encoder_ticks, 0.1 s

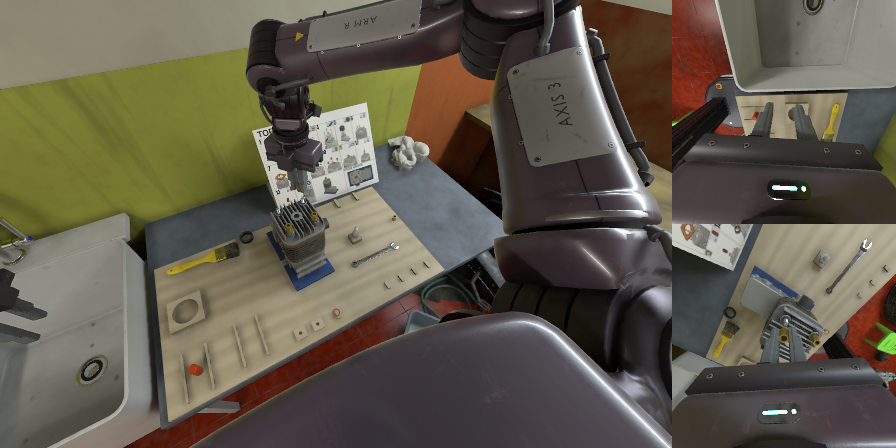R joints 122 25 -126 86 -70 30 -161, 550 -164 1082, 0 1 -100, -78 -63 -1, 12. L joints 131 57 -137 100 -75 18 29, 477 362 1053, 0 0 -100, 99 -13 0, 30. Torso joints 794. Base. Head -28 52. Camera 123 -34 1498, 54 -29 -79, -47 -88 0
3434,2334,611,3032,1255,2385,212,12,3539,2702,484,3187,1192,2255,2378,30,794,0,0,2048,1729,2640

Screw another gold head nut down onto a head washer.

3434,2337,611,3035,1255,2384,212,0,3539,2702,484,3187,1192,2255,2378,30,794,0,0,2048,1729,2640
